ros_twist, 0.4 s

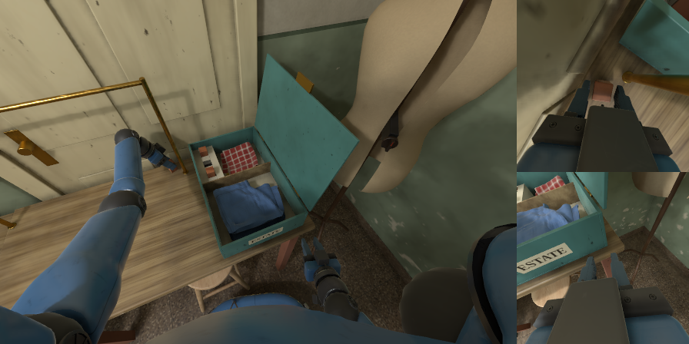R 304 -198 77, 86 0 -51, 0 -100 0, 30. L 727 335 50, 25 -30 -92, -77 -64 -1, 46. Base. Head -6 53. Camera 104 -7 751, 60 -6 -79, -10 -100 0

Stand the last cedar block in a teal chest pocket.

right_twist: {linear: {x: 0.000, y: 0.000, z: 0.000}, angular: {x: 0.00, y: 0.00, z: 0.00}}
right_gripper: {position: 0.030}
left_twist: {linear: {x: 0.006, y: -0.006, z: -0.016}, angular: {x: 0.00, y: 0.00, z: 0.00}}
left_gripper: {position: 0.046}
cmd_vel: {linear: {x: 0.000, y: 0.000}, angular: {z: 0.000}}
head: {pan: 0.00, tilt: 0.00}
